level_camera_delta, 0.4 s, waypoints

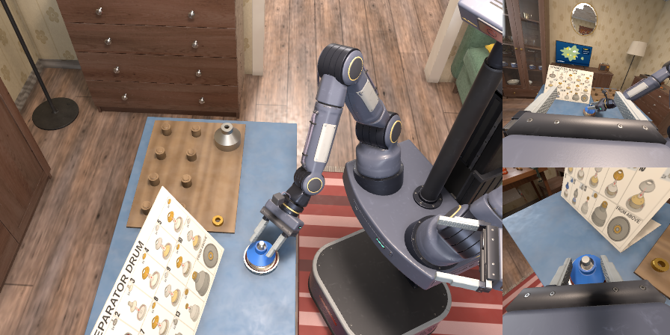R 25 1135 627, -57 61 -56, -70 0 71, 54. L 369 802 437, -96 7 27, 26 -8 96, 110. Base. Camera 1213, 0 78 62, 100 0 0

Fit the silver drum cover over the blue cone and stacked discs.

R516486534500504500500 L500500500500500500500
